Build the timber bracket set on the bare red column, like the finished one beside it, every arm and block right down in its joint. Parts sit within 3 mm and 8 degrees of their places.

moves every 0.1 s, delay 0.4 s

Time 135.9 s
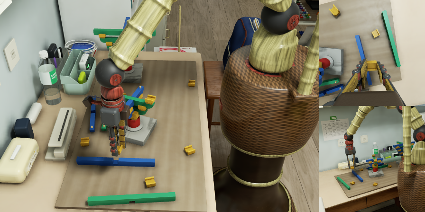C537 R467699464501600499477499403029e534559505

R504475544500505500500
R504483539501505499500
R504491534501504499500
R503501524
R501509512
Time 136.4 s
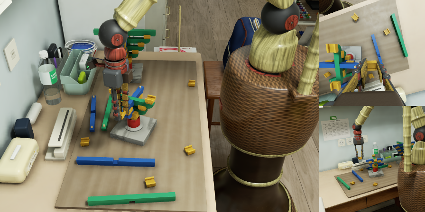C537 R469681486501600499469500405029e543544519

R501513504
R501512501
R501507501
R502503501
R502501501
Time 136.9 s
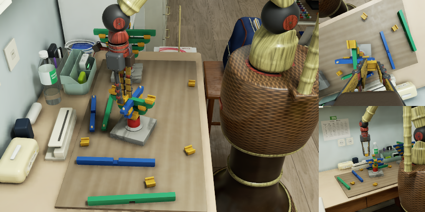C537 R470679501502600500463500407029e545541526

R501500501
hold
hold
hold
R501491500
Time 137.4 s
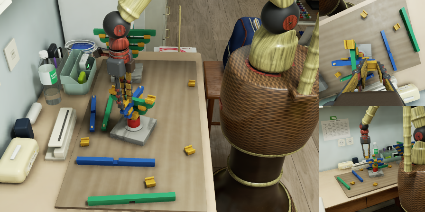C537 R470683501502600500463501407029e543543526

R501484497499500499500
R500485489497499494500
R498492480496498489500
R495500471494497485500
R495505466493497484500
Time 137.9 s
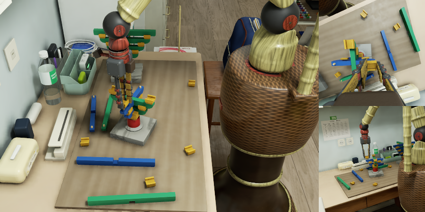C537 R470683501502600500463501407029e543543526

R496509465493497483500
R497512465493496483500
R497517465493496482500
R496521465493497482500
R496525467494497483500
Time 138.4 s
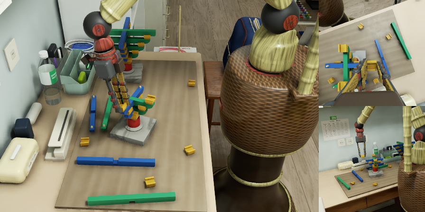C537 R468680489522597493467501406029e534550521

R497528469494497484500
R498531473495498486500
R498533477496499488500
R499535481497499490500
R500538485497499492500
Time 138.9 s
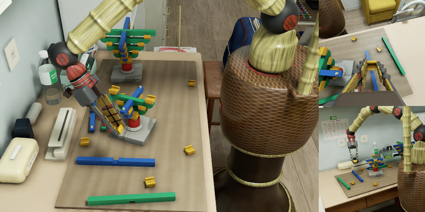C537 R465690470552584486474501404029e514576512

R501540489497499494500
R501539493498500497500
R502533497
R502525500500501500500
R502517502
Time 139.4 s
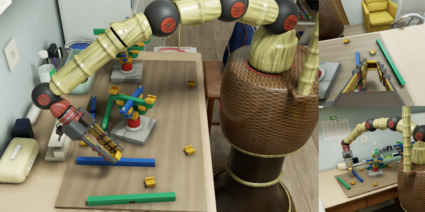C537 R463708457569570484477501403029e503612505

R502511502
R502505502
R503501502
hold
hold
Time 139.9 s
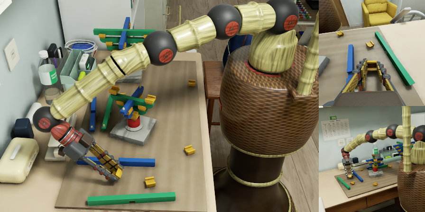C537 R463725455572567484478500403029e502634504

R503505501
R503509501
R503511502
R503512502
hold
